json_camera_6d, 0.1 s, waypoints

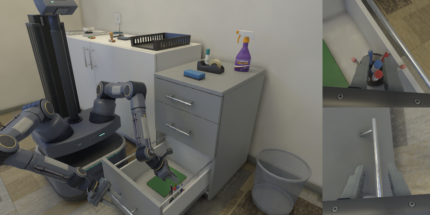R -216 446 991, 72 62 32, -56 79 -26, 36. L 71 356 1045, 65 64 41, 17 39 -90, 21. Camera 1041, -1 -90 -43
{"right": {"position": [-0.216, 0.446, 0.991], "rotation": [0.415, -0.012, -0.910, -0.557, 0.787, -0.265], "gripper": 0.036}, "left": {"position": [0.071, 0.356, 1.045], "rotation": [0.740, -0.658, -0.142, 0.175, 0.392, -0.903], "gripper": 0.021}}

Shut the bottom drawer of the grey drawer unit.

{"right": {"position": [-0.206, 0.455, 0.995], "rotation": [0.416, -0.012, -0.909, -0.559, 0.785, -0.266], "gripper": 0.036}, "left": {"position": [0.066, 0.336, 1.036], "rotation": [0.737, -0.661, -0.143, 0.177, 0.392, -0.903], "gripper": 0.021}}
